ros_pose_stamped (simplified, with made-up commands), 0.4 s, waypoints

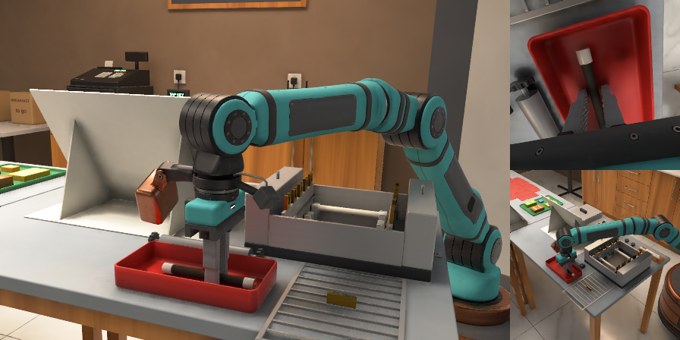R 1053 24 -2, 0 0 -100, 88 48 0, 20. Camera 1440 533 296, -65 -73 -21, -75 67 3
pose: {position: {x: 1.0526, y: 0.0244, z: -0.0018}, orientation: {x: -0.511, y: -0.860, z: 0.000, w: 0.001}}
gripper: {position: 0.0197}

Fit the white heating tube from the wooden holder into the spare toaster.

pose: {position: {x: 1.0429, y: 0.0260, z: 0.0672}, orientation: {x: -0.511, y: -0.860, z: 0.001, w: 0.001}}
gripper: {position: 0.0297}
